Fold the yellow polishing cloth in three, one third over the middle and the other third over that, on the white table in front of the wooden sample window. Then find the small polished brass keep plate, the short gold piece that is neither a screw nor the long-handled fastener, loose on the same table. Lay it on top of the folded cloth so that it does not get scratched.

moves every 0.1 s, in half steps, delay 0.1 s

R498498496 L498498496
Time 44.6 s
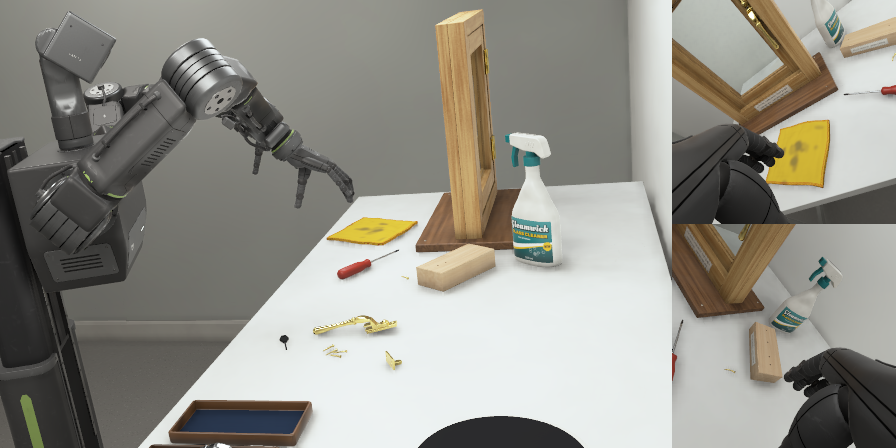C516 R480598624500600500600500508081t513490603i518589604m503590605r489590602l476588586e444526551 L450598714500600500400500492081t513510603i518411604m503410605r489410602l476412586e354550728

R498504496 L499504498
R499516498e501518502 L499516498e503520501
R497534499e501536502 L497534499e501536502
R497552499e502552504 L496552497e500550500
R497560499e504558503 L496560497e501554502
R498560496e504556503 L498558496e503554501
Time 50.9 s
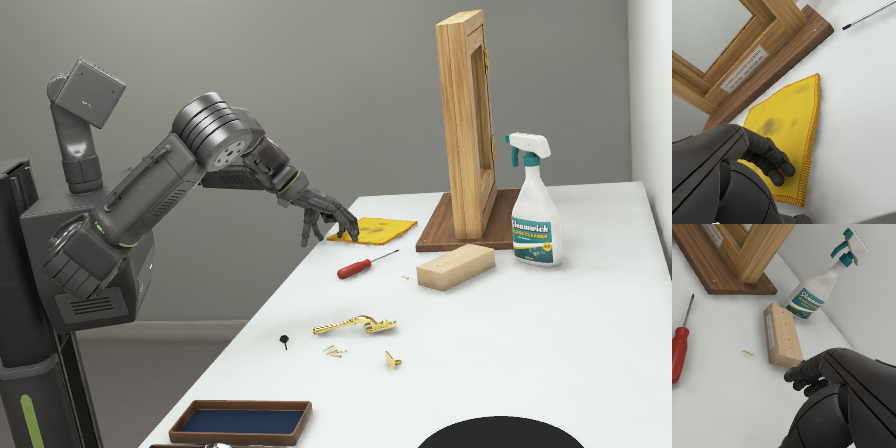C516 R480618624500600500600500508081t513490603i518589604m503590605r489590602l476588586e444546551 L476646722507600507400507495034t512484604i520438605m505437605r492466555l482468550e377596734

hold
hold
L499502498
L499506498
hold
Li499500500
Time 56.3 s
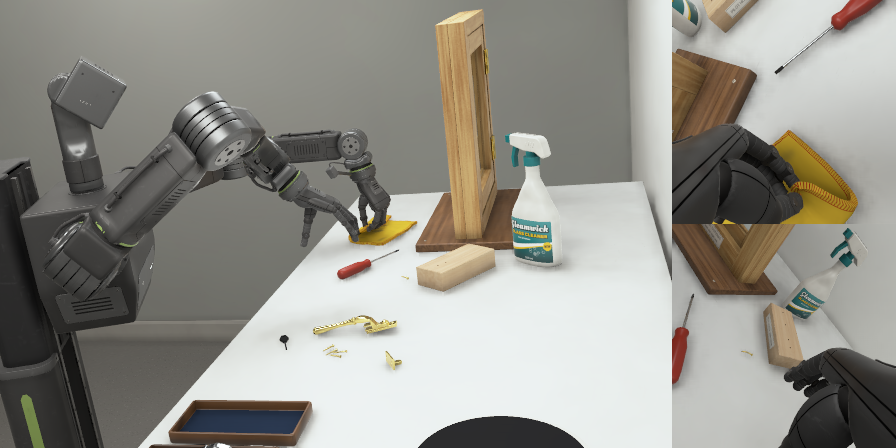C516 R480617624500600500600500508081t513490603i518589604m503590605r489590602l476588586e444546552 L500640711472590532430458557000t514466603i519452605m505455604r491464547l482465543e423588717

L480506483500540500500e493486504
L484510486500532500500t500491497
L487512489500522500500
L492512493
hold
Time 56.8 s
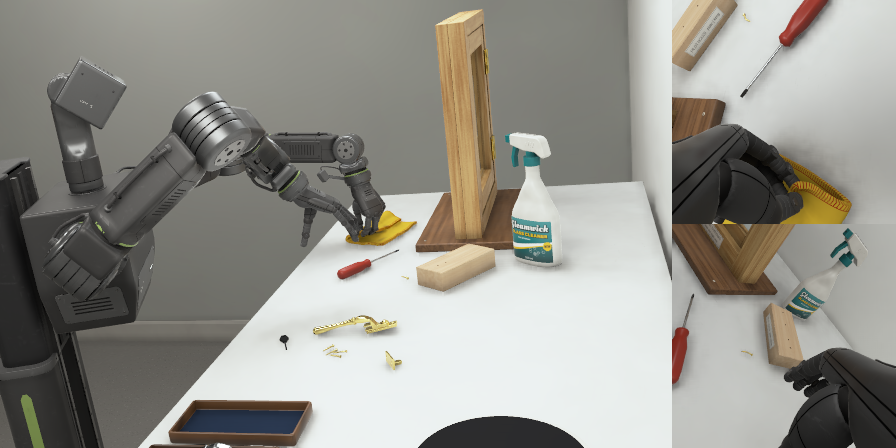C516 R480617624500600500600500508081t513490603i518589604m503590605r489590602l476588586e444546552 L497642708482590539448458574000t514466603i519452605m505455604r491464547l482465543e421586718

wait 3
Lt500493497i500505498m500502499r500500501
Lt499500499i500500499m500497500r500501503l501501503
Lt498509501i500494500m501491501r500502507l501502505
Lt498511502i500492501m501489502r500500505l501502505
Lt499511501i500492501r500500502
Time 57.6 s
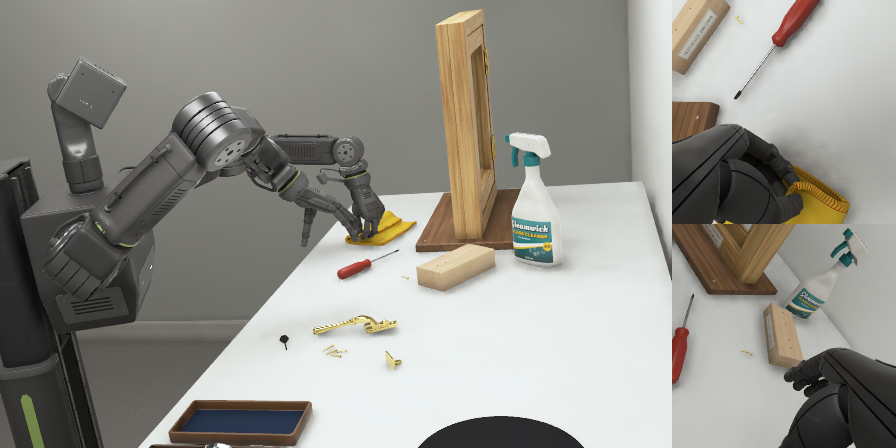C516 R480617624500600500600500508081t513490603i518589604m503590605r489590602l476588586e444546552 L496643708482590539449458575009t513471604i520449605m505449604r491466552l482466547e421586718

Lt500505500i500496500r500500502l500501502
Li500499500
Ll500500501
Lr500500501l500500501
hold
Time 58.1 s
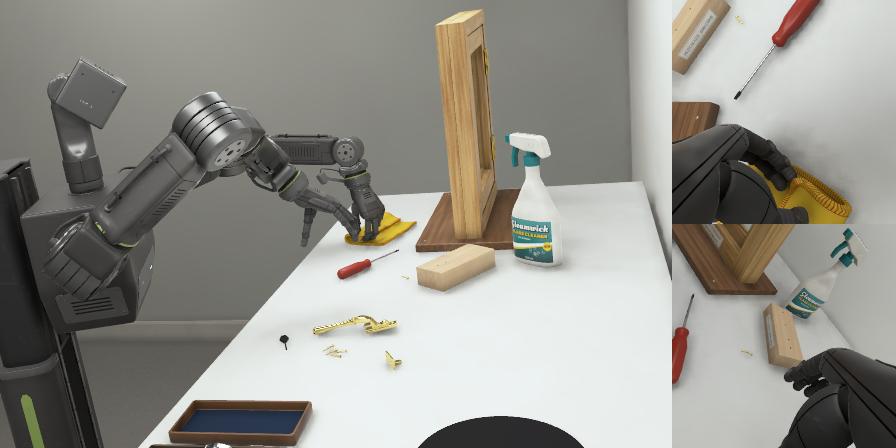C516 R480617624500600500600500508081t513490603i518589604m503590605r489590602l476588586e444546552 L496643708482590539449458575022t513478604i520443605m506443606r491466555l482468550e421586718

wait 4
L502492495t500501501i500499500m500499500
L509484491
L515470485t500503500i500497500m500497500e522486482
L519454484e524468476
L520446487496496497500t500503500i500497500e519460476
L525448496492492493500e515470481
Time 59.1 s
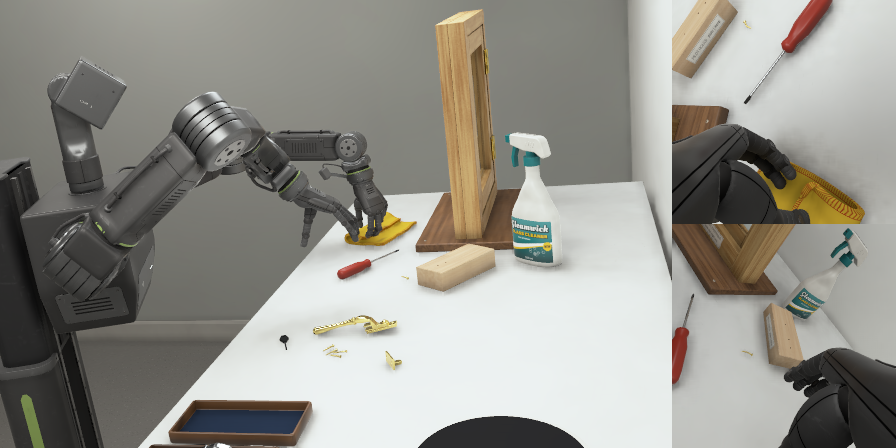C516 R480617624500600500600500508081t513490603i518589604m503590605r489590602l476588586e444546552 L499638706482590539449458575028t512481604i520440605m506440606r491466555l482468550e424582715

L531464508485484485500t500501500e507494492
L538484516481478481500
L541498522477474478500
L543504523475474474500
L543506523475472474500m500499500
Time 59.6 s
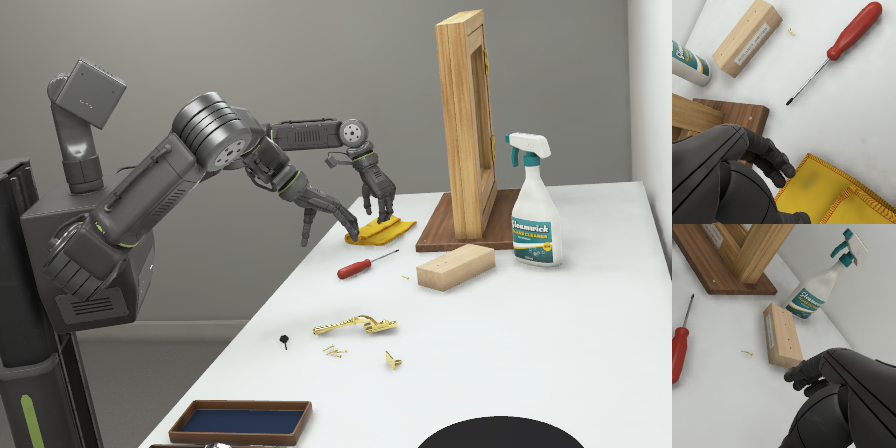C516 R480617624500600500600500508081t513490603i518589604m503590605r489590602l476588586e444546552 L507633708489596525435474571030t512482605i520439605m506440606r491466555l482468550e425583715

L542508523475472474500
L538506521476474476500
L532506517481478481500
L523504513487486484500
hold
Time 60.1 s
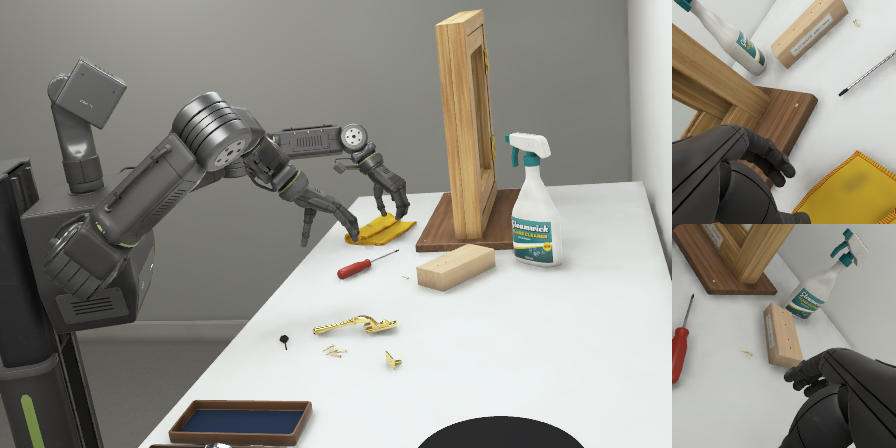C516 R480617624500600500600500508081t513490603i518589604m503590605r489590602l476588586e444546552 L516635713502600507420497560030t512482605i520439605m506439606r491466555l482468550e425588715

hold
L497498499499498498500
L496496497
hold
hold
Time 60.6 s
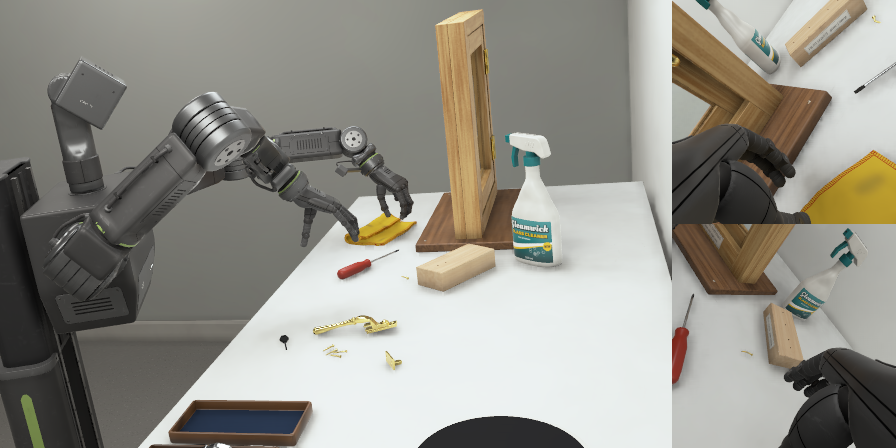C516 R480617624500600500600500508081t513490603i518589604m503590605r489590602l476588586e444546551 L517635713504600505419501558030t512482605i520439605m506439606r491466555l482468550e425588715

hold
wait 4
L498506496501500502500
L498518496504498503500
L499532498504496503500
L501540497504494503500
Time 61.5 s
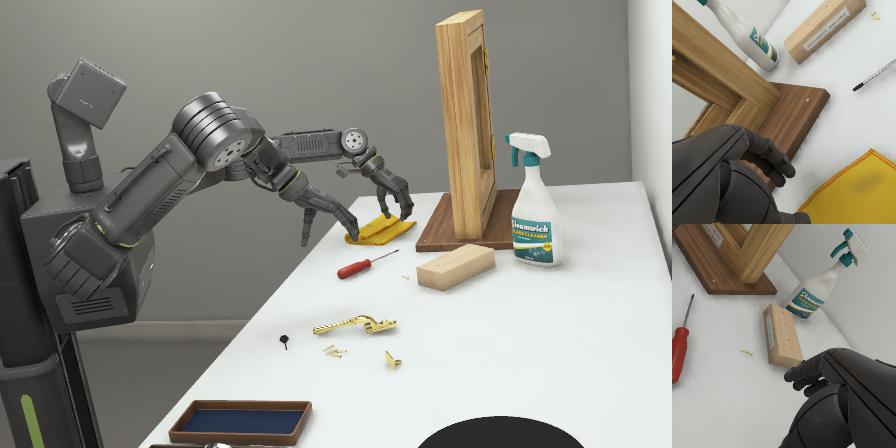C516 R480617624500600500600500508081t513490603i518589604m503590605r489590602l476588586e444546552 L517637713503600506418499558030t512482605i520439605m506439606r491466555l482468550e425589715

L501538497502496504500
L499534498
L499528498501498502500
L497524499e506506495
hold
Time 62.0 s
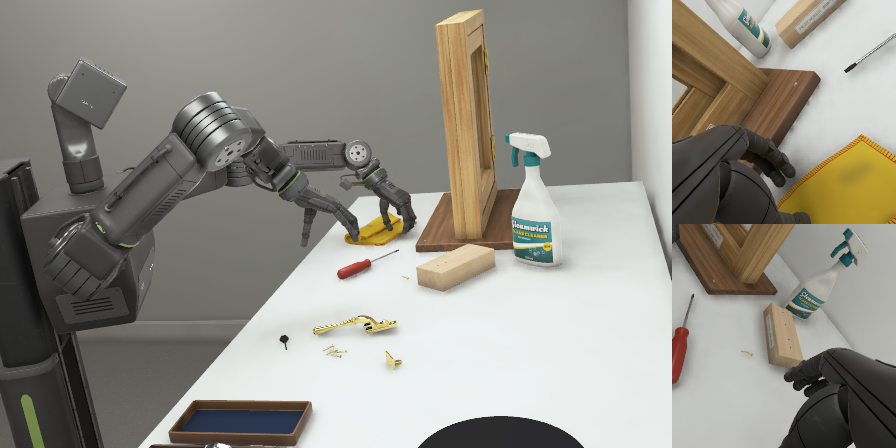C516 R480617624500600500600500508081t513490603i518589604m503590605r489590602l476588586e444546552 L518646713501600507417497555030t512482605i520439605m506439606r491466555l482468550e426592714

hold
L496500497t500501500
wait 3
L496500500t501498500i500503500m499504500
L494500501t500495500i500505500m499506500
L492498502i500505500m500506500
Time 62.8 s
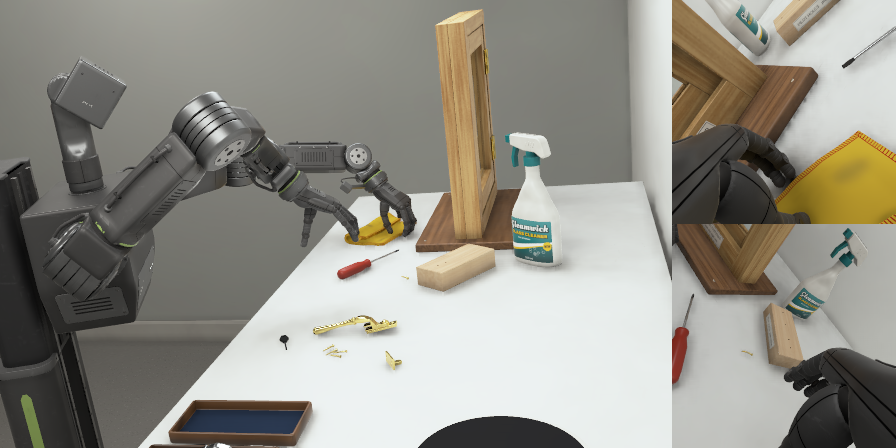C516 R480617624500600500600500508081t513490603i518589604m503590605r489590602l476588586e444546552 L518646714501600508417497555028t512481604i520440605m505441606r491466555l482468550e426592714

L490498503t500496500i500505500m500506500
L490500503t500496500i500505500m500506500
L492500502t500496500i500505500m500506499
L492498502t500497500i500506500m500506499
L490498503t500496500i500506500m500506500
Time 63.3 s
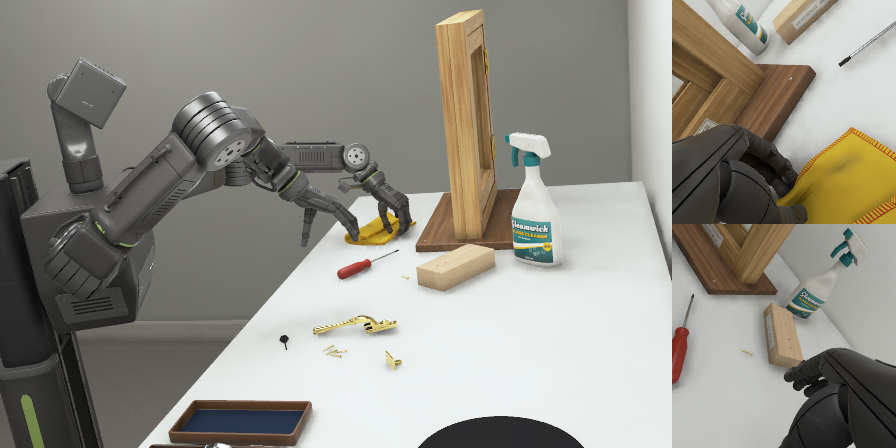C516 R480617624500600500600500508081t513490603i518589604m503590605r489590602l476588586e444546552 L516646714501600508417497555012t512475604i520448606m505451605r491466555l482468550e425592715

L490500503t500496500i500506500m500505500
L490500503t500496500i500506500m500505500
Lt500496500i500506499m500506499
Lt500495500i500507498m500507499
Lt500494500i500507498m500507499
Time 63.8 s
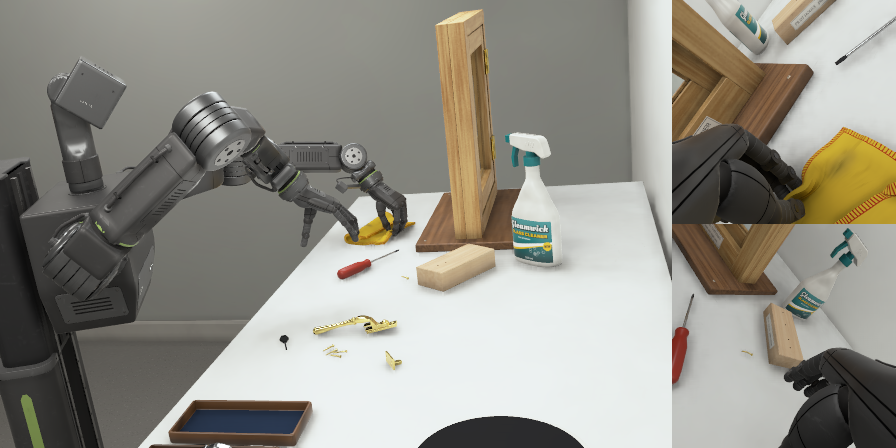C516 R480617624500600500600500508081t513490603i518589604m503590605r489590602l476588586e444546552 L515646715501600508417497555003t512471605i520456606m506456607r491466555l482468550e424592716

Lt501493498i499504499m499505497
Lt501486495i497507497m498509495r500500498l500499498
L496500497t502481493i496509496m498511494l501500498
L496490497496500493500r500500498l501500498
L496478500491500487500r500500498l501500498
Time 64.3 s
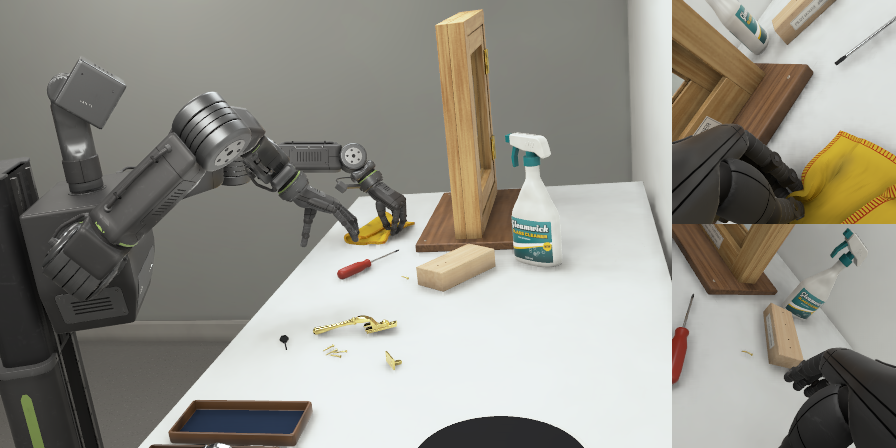C516 R480617624500600500600500508081t513490603i518589604m503590605r489590602l476588586e444546552 L515646715501600508417497555000t512471605i520458605m503458607r491466553l482467548e423592717

L490466503485500476500r500500498
L485456506480502470500r500500498l500500498
L480458508477500465500r500500498l500500498
L477466512476500463500r500500498
L473476514474500464500r500500498l500499498
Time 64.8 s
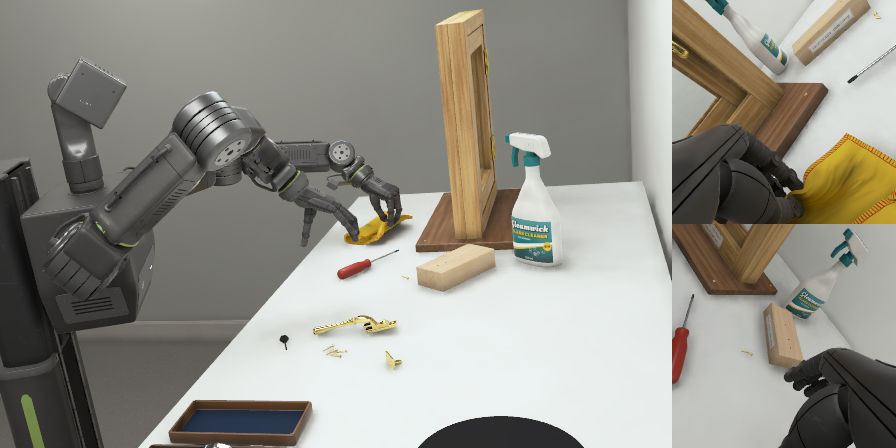C516 R480617624500600500600500508081t513490603i518589604m503590605r489590602l476588586e444546551 L513639716520598495418519554000t512470605i520458605m503459606r492466550l482467545e412594724

L471480517475500466500r500499498
L473484514480500470500
L479486511485500476500r500499499l500499499
L485490506490500485500r500499499
L492494502
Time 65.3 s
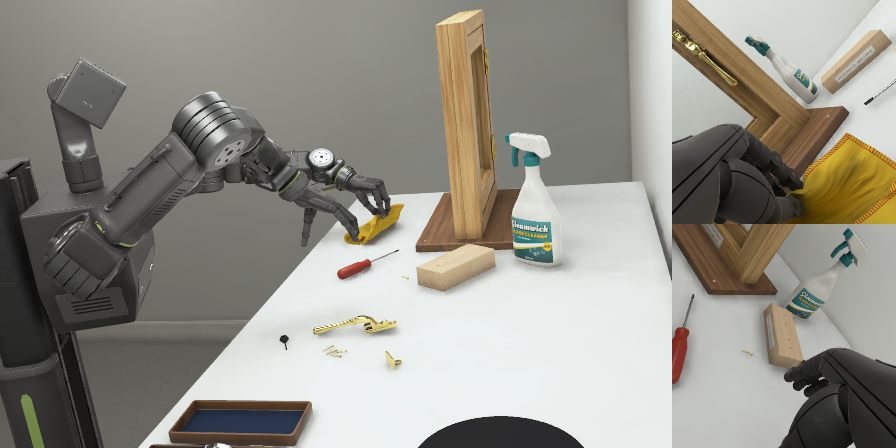C516 R480617624500600500600500508081t513490603i518589604m503590605r489590602l476588586e444546551 L509636719541589482425545550000t512470605i521458605m503458607r492465548l482466543e402599729

Lr500499499
hold
hold
hold
L488500504496500493500
L478502509491500487500
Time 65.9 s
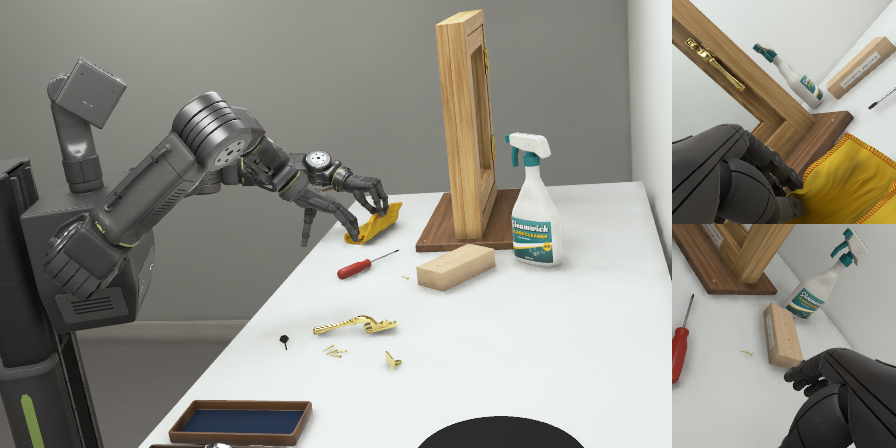C516 R480617624500600500600500508081t513490603i518589604m503590605r489590602l476588586e444546551 L509635719543588480426547549000t512470605i521458605m503458607r492464547l482465543e401599729

L465504518484500479500
L457504525481500472500
L453506527480500470500
L454508529480500470500
L458516527486500478500
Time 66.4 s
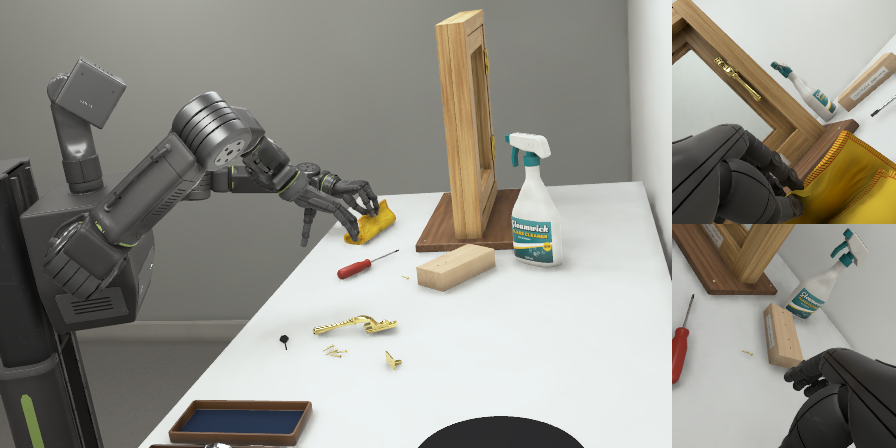C516 R480617624500600500600500508081t513490603i518589604m503590605r489590602l476588586e444546551 L502636724557576470436564542000t512469605i521458605m503458607r492464547l482465543e391607731

L464522526e471554492
L472524519e483536493
L477522512e488526495
L485516506
hold
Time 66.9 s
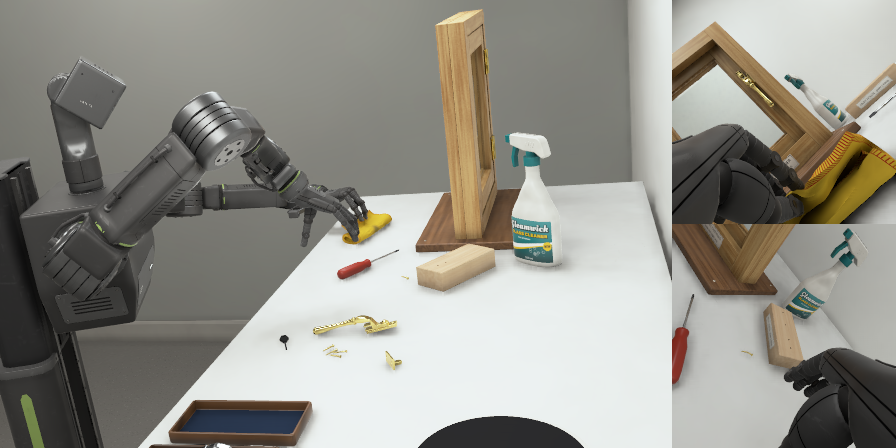C516 R480617624500600500600500508081t513490603i518589604m503590605r489590602l476588586e444546551 L496640728563570467441571539000t512469605i521458606m503458607r492464547l482465543e387613730

hold
hold
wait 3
R498496488 Lt502485495i497508497m502509495
R497494472 Lt501492497i499502499m502502497r500501501l501501502
R499490451 Lt500501499i500493500m501493498r500502505l501502505
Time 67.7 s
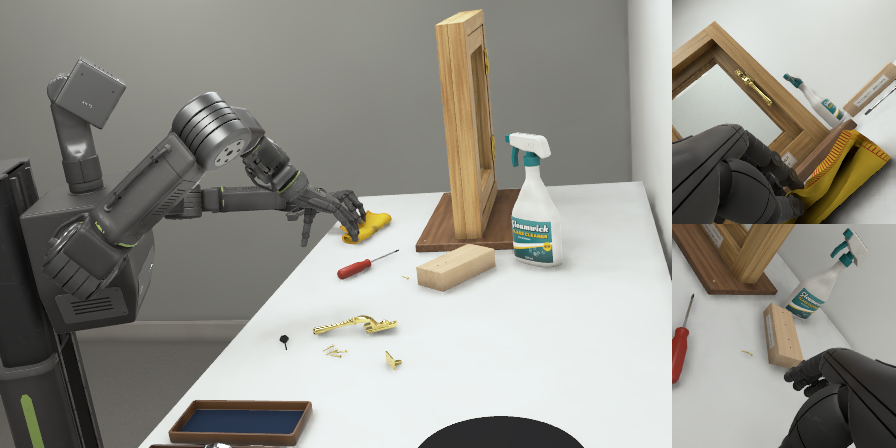C516 R480617623500600500600500508081t513490603i518589604m503590605r489590602l476588586e444546550 L495641729563570467441571539000t513469605i521457606m506458607r492464547l482465543e387614730

R500488430 Lt499505500i500488501m499490499r500502507l500502506
R501484407 Lt499506500i499491499m500490499r500501506
R499480390 Lm500494500l500500502
R499478377e460500385 Li499499499m500498500r500500502
R498478370e453506380 L495496498t500502500i500499500m500499500
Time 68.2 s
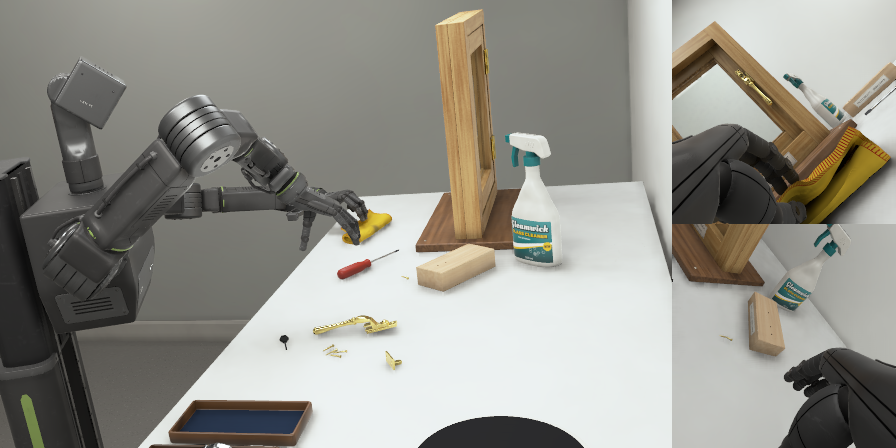C516 R480614606500600500600500508081t513490603i518589604m503590605r489590602l476588586e439545531 L495641728563570467441571539015t512474604i520446605m505446605r492466555l482467549e387615730

R498478366e445514377 L487494505503500505500m500499500
R496480367e439524378 L477490512508500511500t500503500i500497500m500497500e486482507
R495482365e434534383 L471476517515500519500e481466512
R493486366500502500500e430544388 L466458518517500525500e477452516
R492488364500504500500 L471438504519500528500e481442515
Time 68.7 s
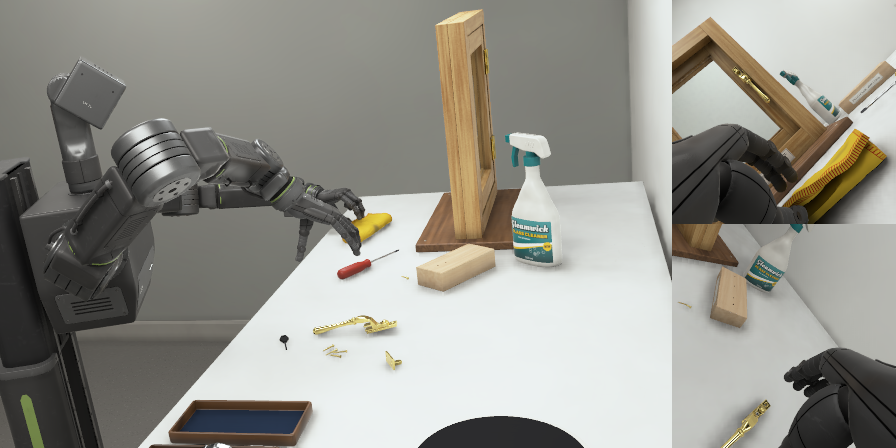C516 R480610578500600500600500508081t513490603i518589604m503590605r489590602l476588586e426551505 L492639731557577470436564543021t512477604i520444605m505443605r492466556l482467550e384609732

R492490364e427576398 L480428483517500529500e486442512
R491492365498504501500e428592405 L487438446510498524500
R490496363498504501500e424598415 L493456409504496521500
R490496363498504501500 L496472380498496517500
R488496364498504501500 L496478367497496515500
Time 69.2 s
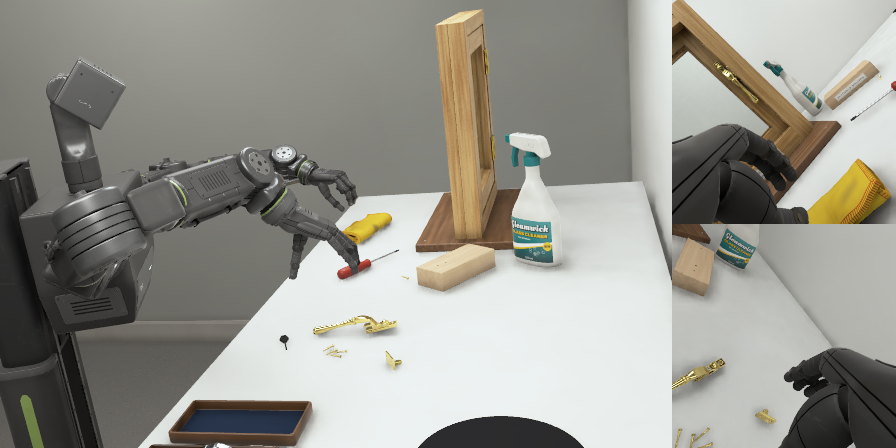C516 R479608550500600501600500505081t513490603i518589604m503590605r489590602l476588586e409569484 L488628722542588478425547547022t512478604i520443605m505443605r492466556l482467550e380599734

R491496365498504501500 L498480361497498515500
R491496365498504501500 L498480361495498516500
R490496363498506501500 L499480360494498514500
R488496364 L499482360494496514500
R487496367498504501500 L499482360495496516500
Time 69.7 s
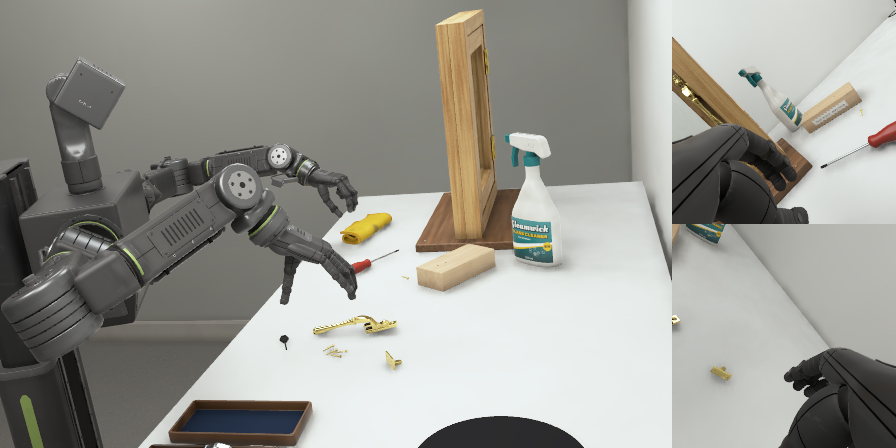C516 R477608525500600501600500503081t513490603i518589604m503590605r489590602l476588586e398586477 L488625696533592477420540544022t512478604i520443605m505443605r492466556l482467550e384600733

R487496371498504501500 L499482363495496516500
R490496386497504499500e459522494 L500484362497496515500
R491496401497504499500e469506496 L500484362497496515500
R492496425 L502488361497496515500
R495498446 L503490363494496514500
